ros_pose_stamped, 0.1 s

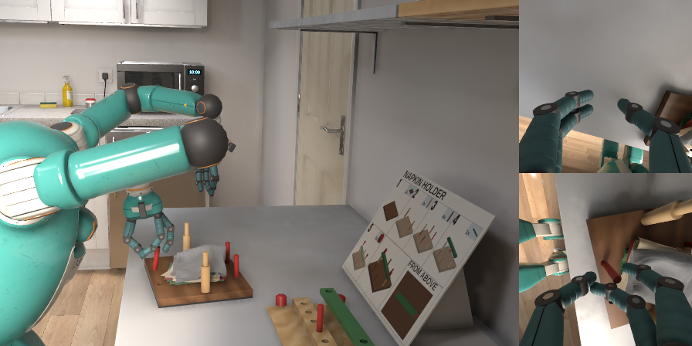R 307 -4 71, 17 4 -98, 99 -2 17, 13, tips 0 -21 145, 12 32 147, -12 -14 136. L 471 290 144, -1 0 -100, 26 -97 0, 34, tips 0 26 146, 12 -25 147, -12 -25 146. Base. Camera 295 -1336 559, 19 96 -22, 98 -19 3
right_pose: {position: {x: 0.3074, y: -0.0037, z: 0.0706}, orientation: {x: 0.709, y: 0.700, z: 0.075, w: 0.043}}
right_gripper: {position: 0.0133}
right_thumb: {thumb_x: 0.0000, thumb_y: -0.0215, thumb_z: 0.1453}
right_index: {index_x: 0.0115, index_y: 0.0317, index_z: 0.1469}
right_middle: {middle_x: -0.0115, middle_y: -0.0140, middle_z: 0.1359}
left_pose: {position: {x: 0.4711, y: 0.2897, z: 0.1443}, orientation: {x: -0.991, y: -0.131, z: 0.004, w: 0.002}}
left_gripper: {position: 0.0339}
left_thumb: {thumb_x: 0.0000, thumb_y: 0.0260, thumb_z: 0.1455}
left_index: {index_x: 0.0115, index_y: -0.0249, index_z: 0.1467}
left_middle: {middle_x: -0.0115, middle_y: -0.0250, middle_z: 0.1463}
base: {forward: 0.0000, left: 0.0000, turn_left: 0.000}

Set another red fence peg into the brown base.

right_pose: {position: {x: 0.3069, y: -0.0059, z: 0.0758}, orientation: {x: 0.709, y: 0.700, z: 0.076, w: 0.043}}
right_gripper: {position: 0.0135}
right_thumb: {thumb_x: 0.0000, thumb_y: -0.0222, thumb_z: 0.1459}
right_index: {index_x: 0.0115, index_y: 0.0318, index_z: 0.1466}
right_middle: {middle_x: -0.0115, middle_y: -0.0144, middle_z: 0.1344}
left_pose: {position: {x: 0.4713, y: 0.2898, z: 0.1441}, orientation: {x: -0.991, y: -0.131, z: 0.004, w: 0.002}}
left_gripper: {position: 0.0341}
left_thumb: {thumb_x: 0.0000, thumb_y: 0.0263, thumb_z: 0.1453}
left_index: {index_x: 0.0115, index_y: -0.0247, index_z: 0.1468}
left_middle: {middle_x: -0.0115, middle_y: -0.0252, middle_z: 0.1462}
